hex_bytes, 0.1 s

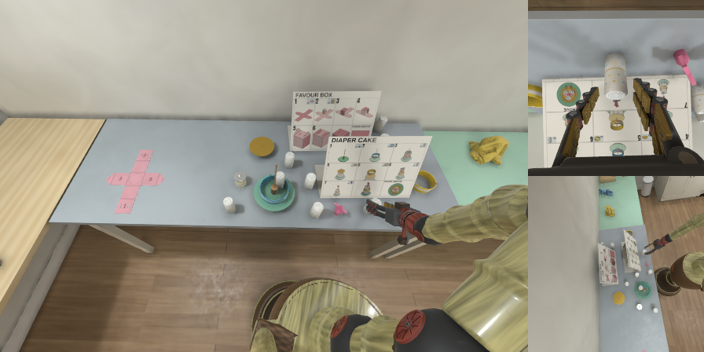R 473 816 358, -1 79 62, -100 0 -2, 62. Base. Camera 1780, 0 85 52, 100 0 0

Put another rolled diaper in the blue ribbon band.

7FF7FE8478097F47F8D51800800800
